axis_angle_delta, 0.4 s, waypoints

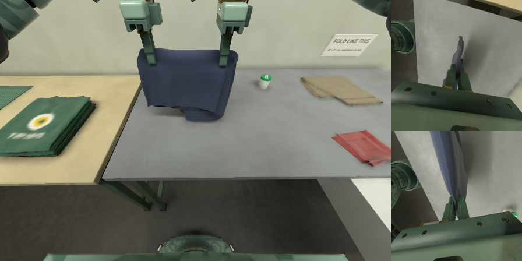R 581 -77 1116, -2 1 -100, 100 0 -2, 8. L 589 128 1117, -2 -1 -100, 100 0 -2, 8. Base. Head 0 50. Camera 186 1 1275, 64 0 -77, 0 -100 0

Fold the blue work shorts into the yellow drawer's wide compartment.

right position: -0.2 -0.1 0.3; rotation: 0.22 -0.97 -0.09 0.2; gripper: 0.4
left position: -0.2 -0.1 0.2; rotation: 0.62 -0.78 -0.03 1.0; gripper: 0.5
base: -7.1 -3.7 0.5
